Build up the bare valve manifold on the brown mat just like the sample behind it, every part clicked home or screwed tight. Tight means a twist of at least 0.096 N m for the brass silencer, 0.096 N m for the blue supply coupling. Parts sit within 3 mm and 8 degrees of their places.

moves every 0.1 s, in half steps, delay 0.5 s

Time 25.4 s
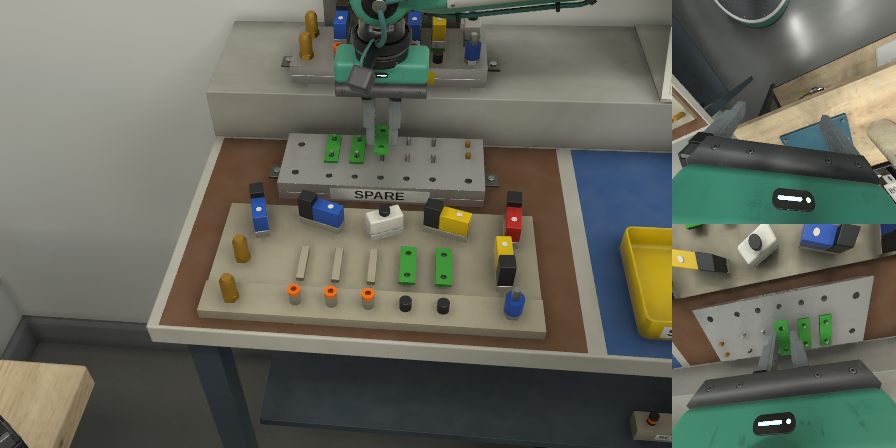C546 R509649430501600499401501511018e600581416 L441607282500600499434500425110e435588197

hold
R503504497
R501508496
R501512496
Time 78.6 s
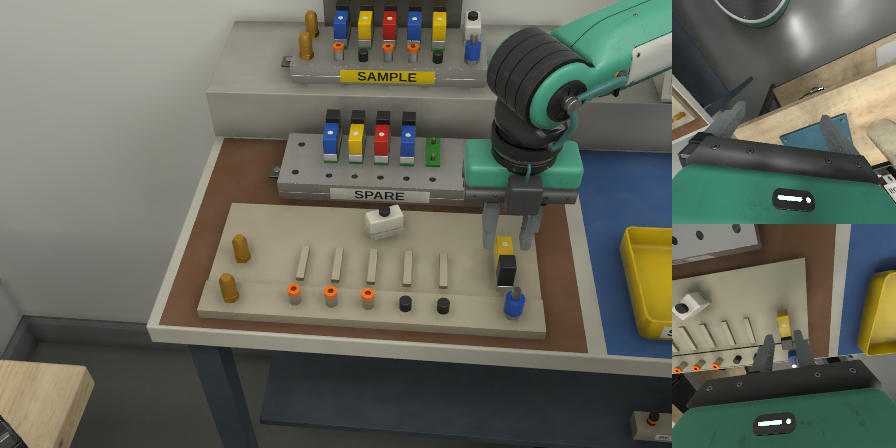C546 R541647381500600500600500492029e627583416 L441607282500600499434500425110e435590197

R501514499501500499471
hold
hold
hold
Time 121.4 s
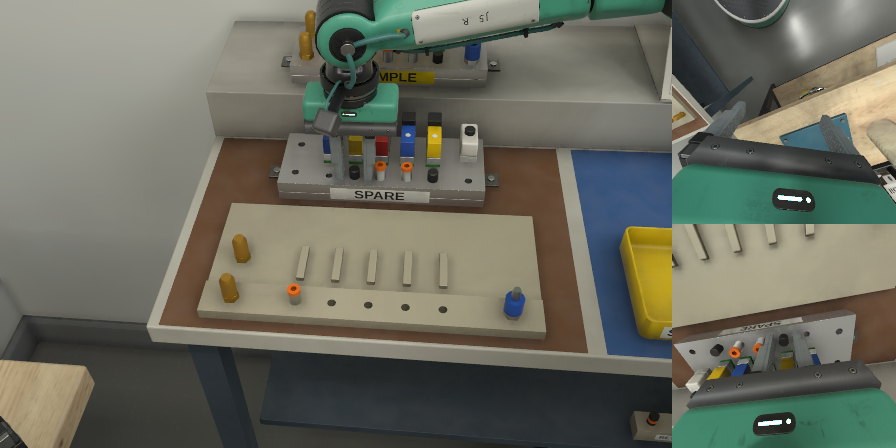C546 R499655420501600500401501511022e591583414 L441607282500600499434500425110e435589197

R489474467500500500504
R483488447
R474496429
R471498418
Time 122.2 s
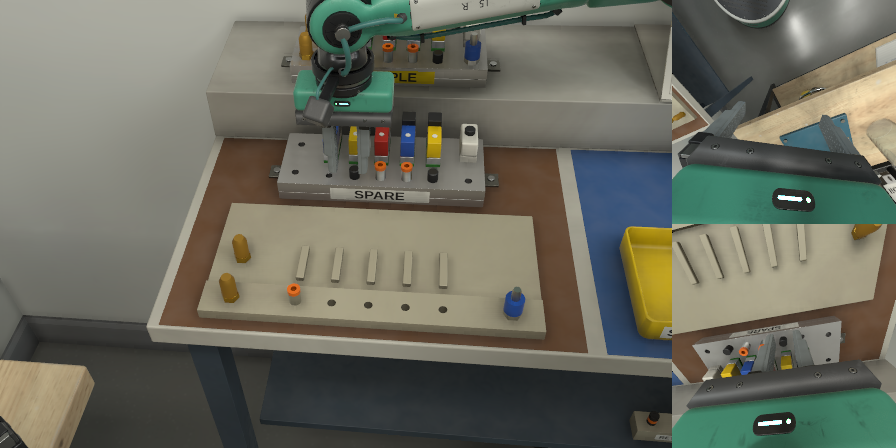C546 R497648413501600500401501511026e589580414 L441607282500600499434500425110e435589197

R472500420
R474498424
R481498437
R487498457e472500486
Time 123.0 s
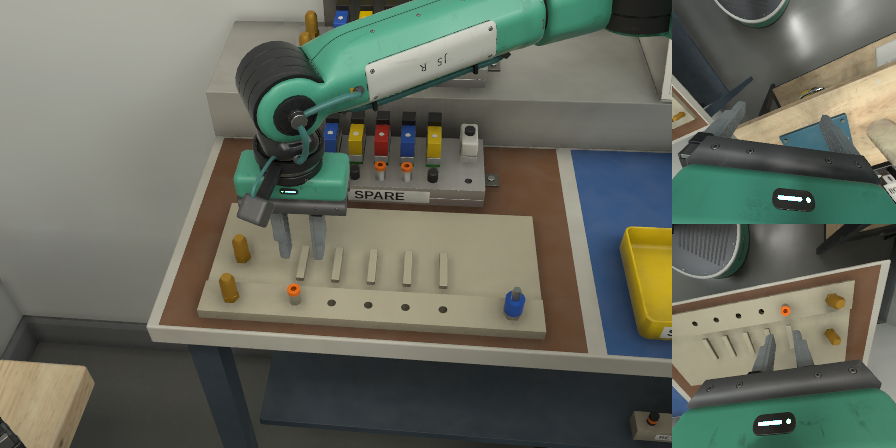C546 R484648380501600500401501511026e571582407 L440607282500600499434500425110e435589197

hold
hold
hold
R503500503
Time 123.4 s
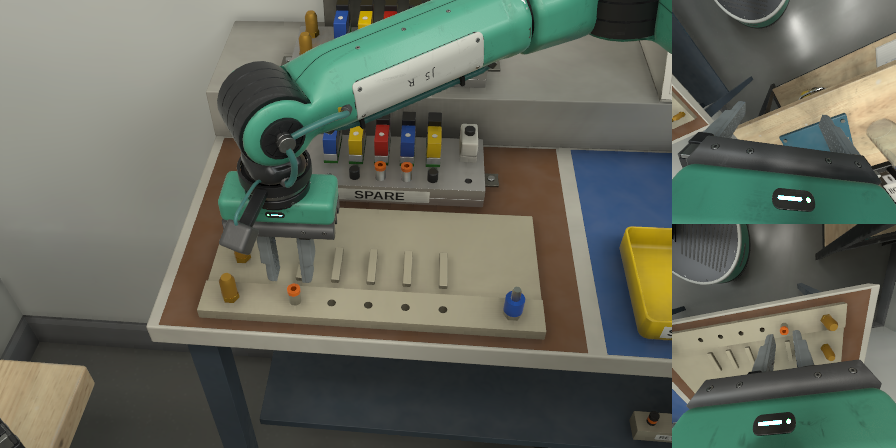C546 R481648372501600500401501511026e567581406 L440607282500600500434500425110e435589197

hold
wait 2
R503514500
R503530503
R503540503
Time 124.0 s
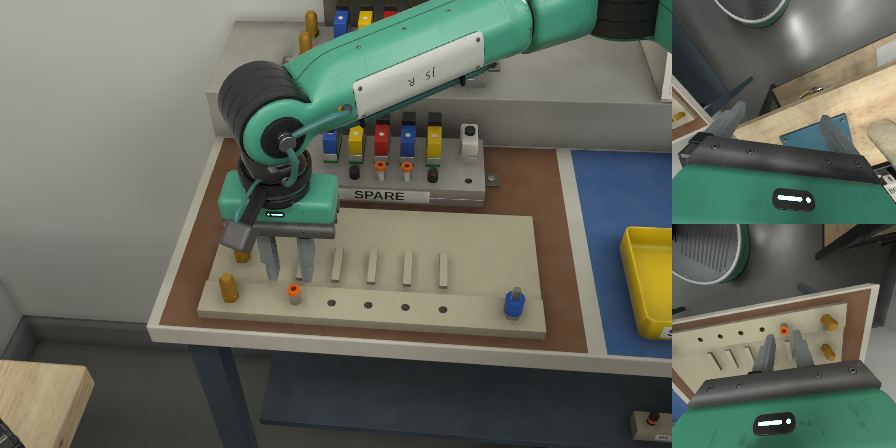C546 R481648372501600500401501511026e567581406 L440607282500600500434500425110e435589197

R503542500
R503532497
R501518499
R503506500
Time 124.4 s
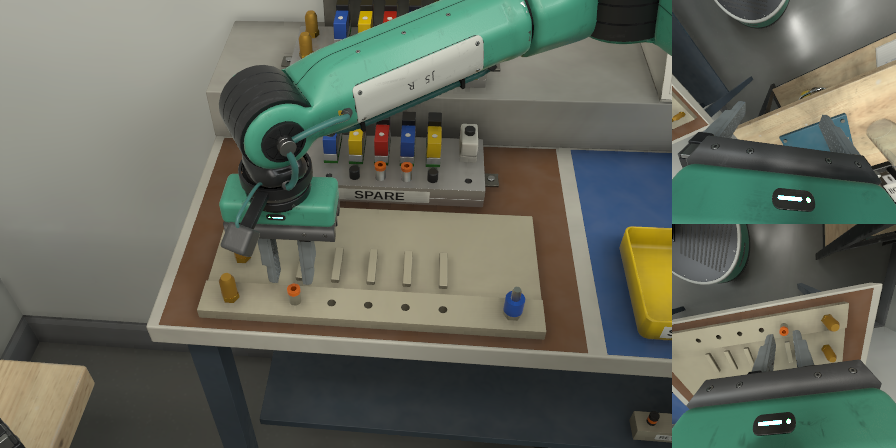C546 R482650373501600500401501511026e567582406 L440607282500600500434500425110e435589197

hold
hold
R503498500499498501474
hold
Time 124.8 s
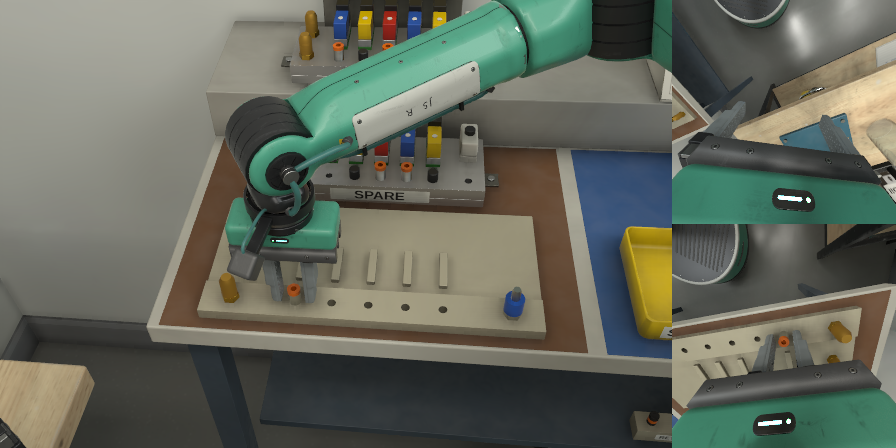C546 R481658373501600500401501511026e567586405 L440607282500600499434500425110e435589197

R503498500500500500500
hold
R503496500
R503482500
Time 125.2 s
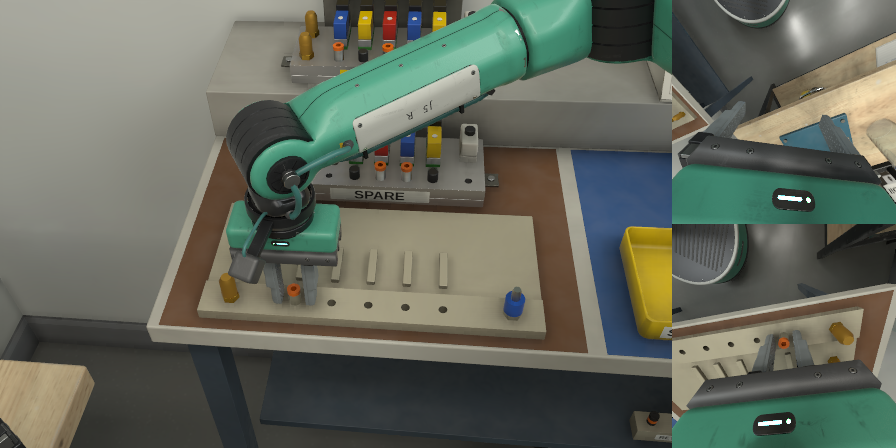C546 R482659373501600500401501511026e567587405 L440607282500600500434500425110e435589197

R503466503
R505456512
R507460528
R513474554
R518490580
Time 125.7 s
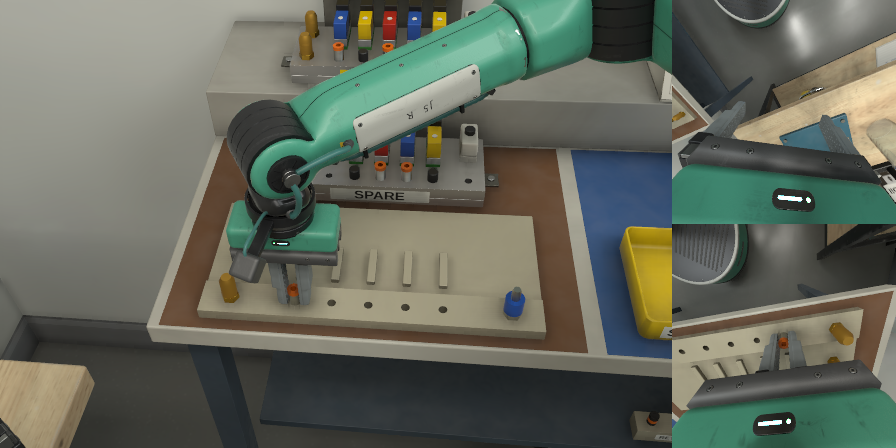C546 R482658373501600500401501511014e567587405 L440607282500600500434500425110e435589197

R522498596
R523500603
R525498608
R525498608
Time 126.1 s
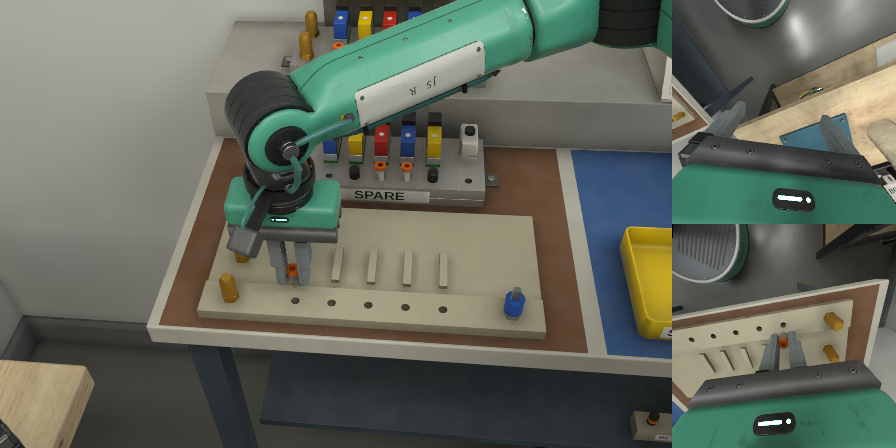C546 R482651375501600500401501511014e569583406 L440607282500600500434500425110e435589197

R522498599501500501500
R520498589
R515498564
R511498539
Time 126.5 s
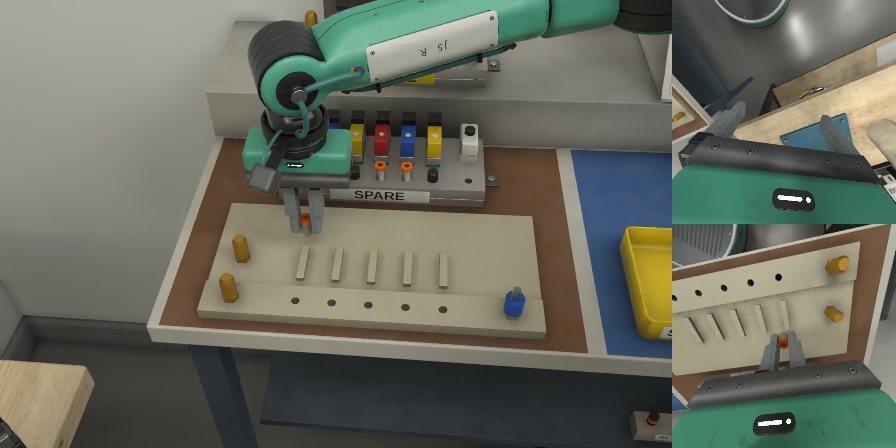C546 R485650392501600499401501511014e577582410 L440607282500600500434500425110e435589197

R505498518
hold
hold
hold
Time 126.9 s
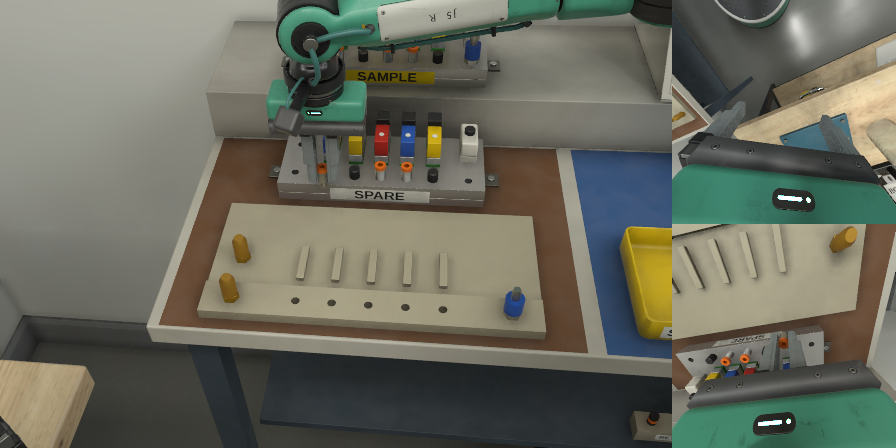C546 R490650416501600499401501511014e582582412 L441607282500600499434500425110e435589197

hold
hold
R503498497
hold
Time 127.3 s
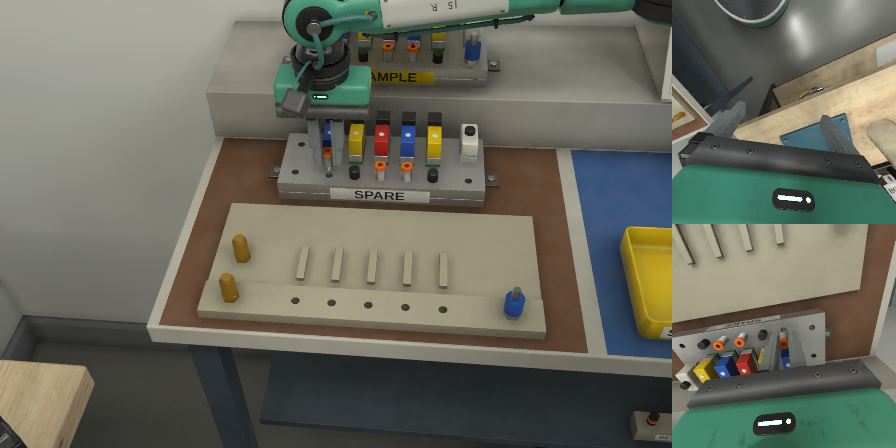C546 R491650422501600500401501511014e583582412 L441607282500600499434500425110e435589197

hold
R501498499
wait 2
R503504500
R504510498
R503512497
R501512499
R501512499
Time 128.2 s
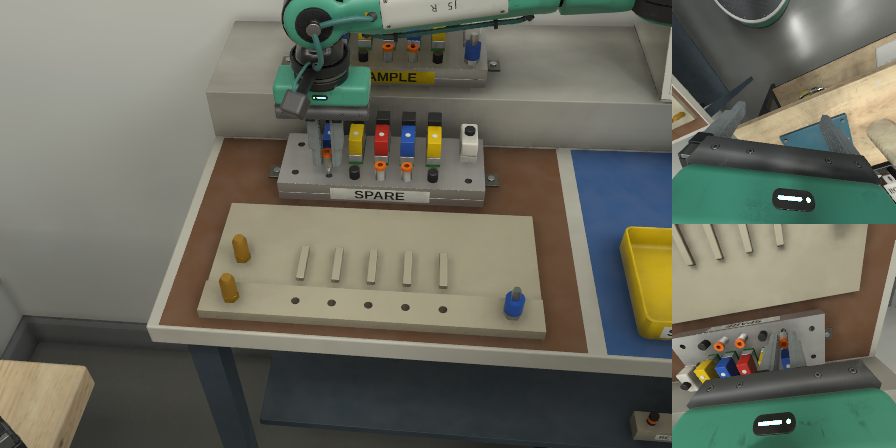C546 R491650421501600500401501511014e583582412 L441607282500600499434500425110e435589197

R503512500
R503512500
R501512499
hold
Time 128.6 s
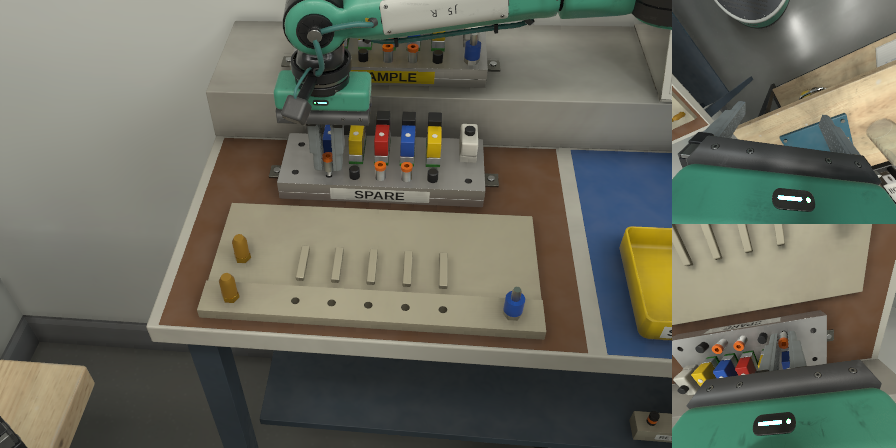C546 R491652421501600500401501511014e583583412 L441607282500600499434500425110e435589197

R501508499
hold
hold
R501502499
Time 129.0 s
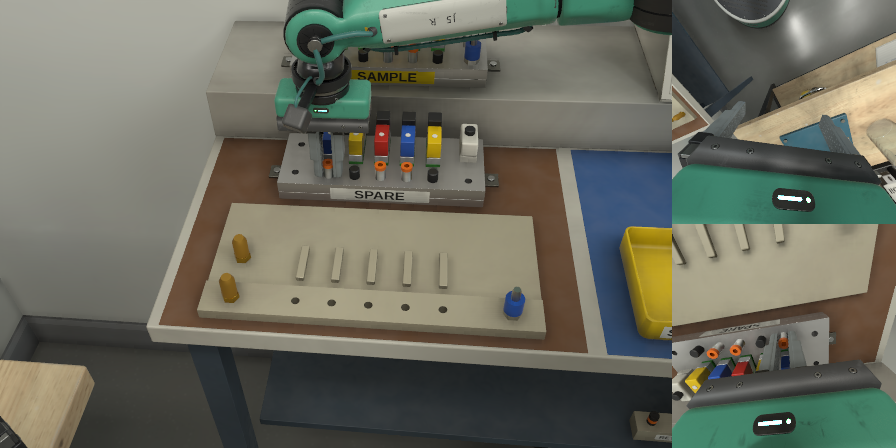C546 R491655421501600500401501511014e583584412 L441607282500600499434500425110e435589197

R501496499
hold
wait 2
R501496499500500500514
R501496499500500500510
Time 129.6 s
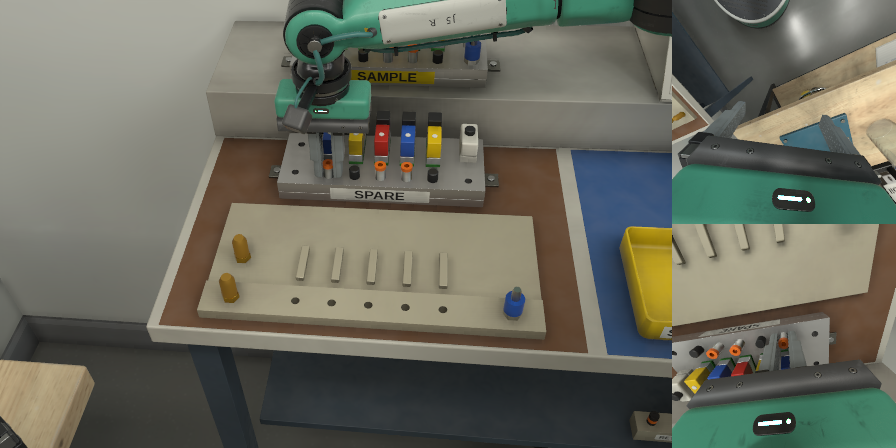C546 R491655421501600500401501510014e582584412 L441607282500600499434500425110e435589197

hold
hold
R501488499
R500472497
R491458486
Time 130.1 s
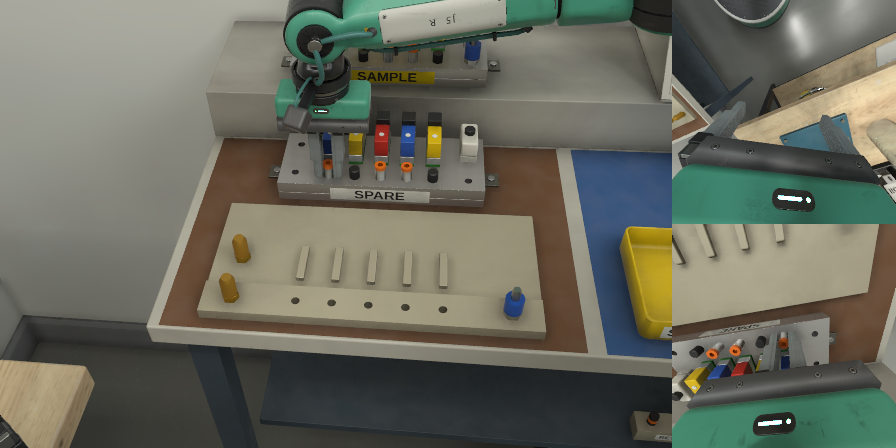C546 R491655421501600500401501510022e583584412 L441607282500600499434500425110e435589197

R478450470
R461458450500500500505e461478487
R446478434
R437492426
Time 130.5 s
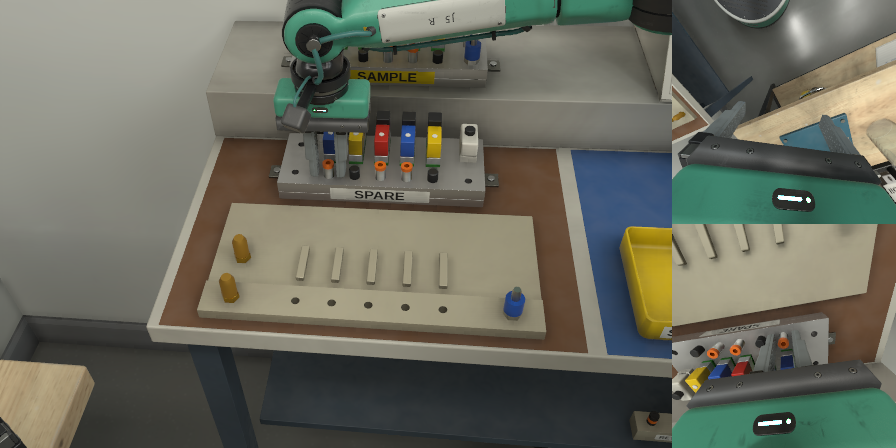C546 R491654421501600500401501510024e582584412 L441607282500600499434500425110e435589197

R434496423
R440500426
R445504430
R455510445
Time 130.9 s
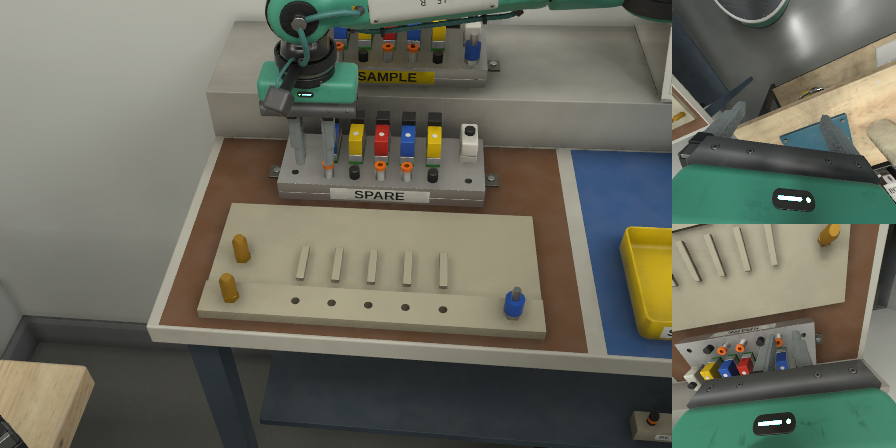C546 R486645415501600500401501511029e578579411 L441607282500600499434500425110e435589197

R471518464
R485518481
R498510493
hold
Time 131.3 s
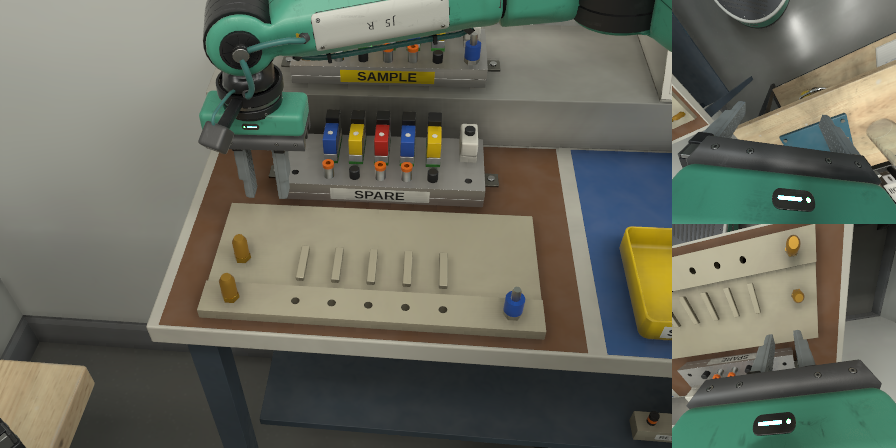C546 R472644399501600500401501511029e564579404 L440607282500600499434500425110e435590197

hold
hold
R501512501
R503528503
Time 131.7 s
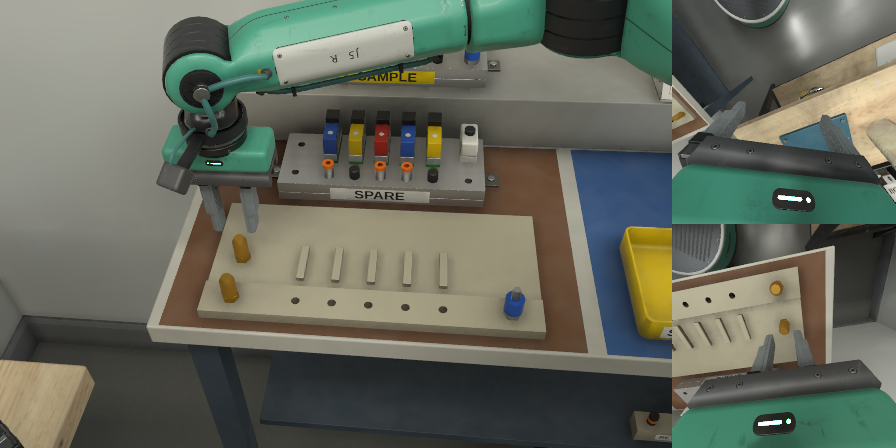C546 R464648391501600500401501511029e556581399 L440607282500600500434500425110e435590197

R504538501
R504538501
R503530500
R503518500
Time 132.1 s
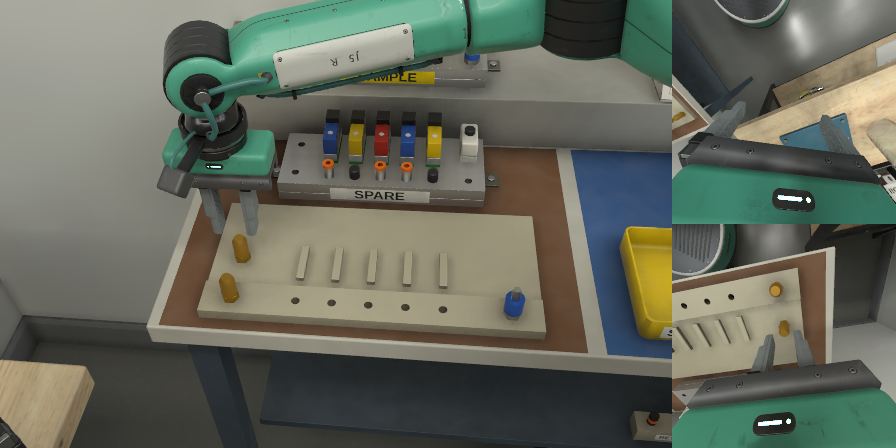C546 R464648391501600500401501511029e557581399 L440607282500600500434500425110e435590197

hold
hold
R503498500500500500472
hold
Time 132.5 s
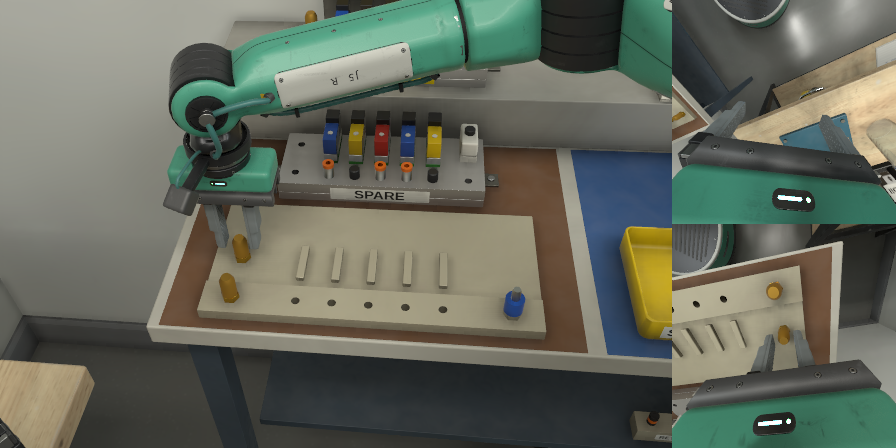C546 R465655391501600500401501511029e556585398 L440607282500600499434500425110e435590197

hold
hold
R503496500
R503482500
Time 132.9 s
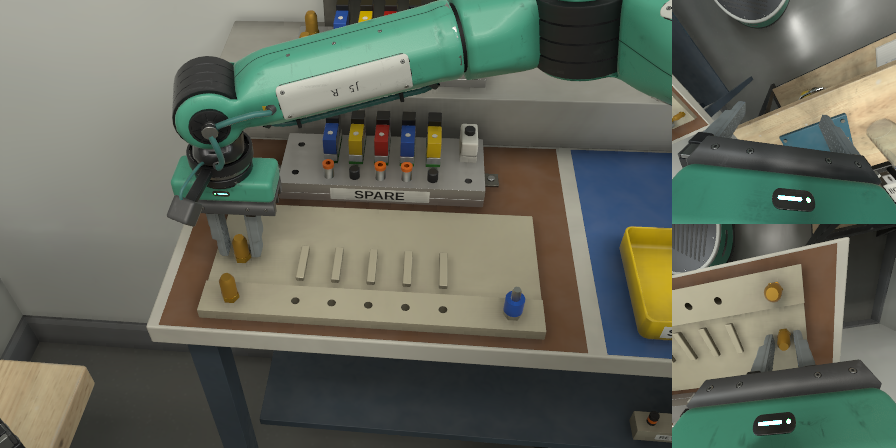C546 R465658391501600500401501511029e556587398 L440607282500600500434500425110e435590197

R504464501
R506454511
R512456526
R522470554
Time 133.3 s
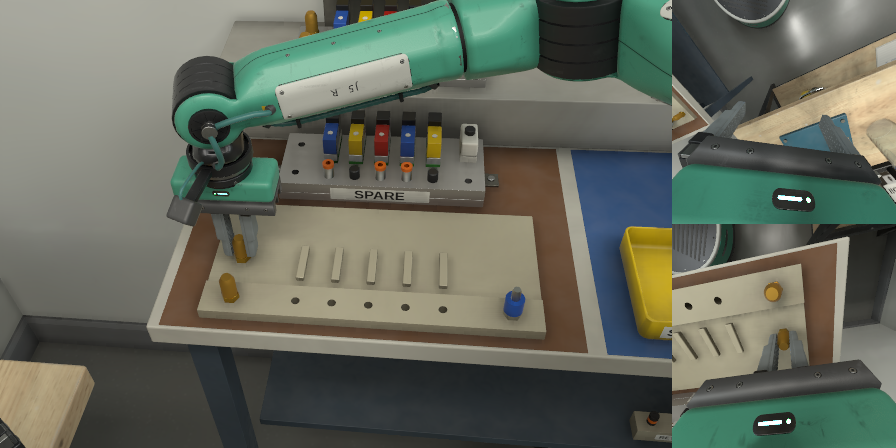C546 R464658391501600500401501511017e556587398 L440607282500600500434500425110e435590197

R530488577
R537496594
R540498600
R542498604
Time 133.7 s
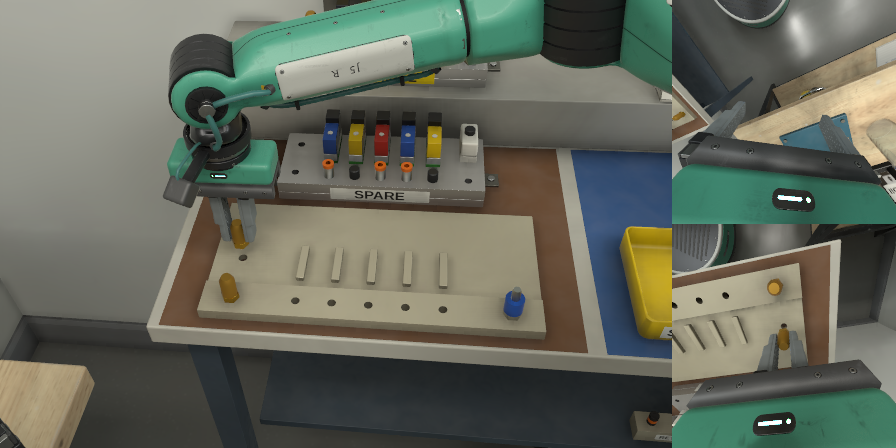C546 R465651392501600500401501510017e557584399 L440607282500600500434500425110e435590197

R539498601
R537498597
R534498586
R526498561
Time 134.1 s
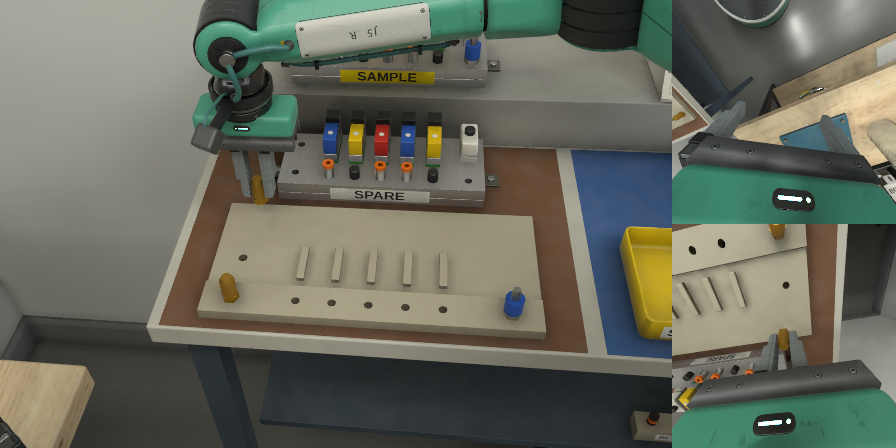C546 R471649410501600500401501511017e562582403 L440607282500600499434500425110e435590197

R518498537
R510498516
hold
hold
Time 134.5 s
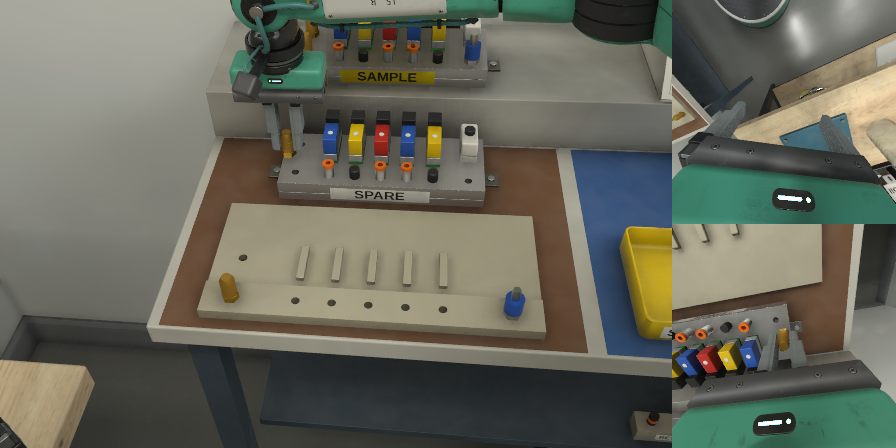C546 R479649431501600499401501511017e567582406 L441607282500600500434500425110e435590197

hold
R501504499
R501508499501502501500
R503510497
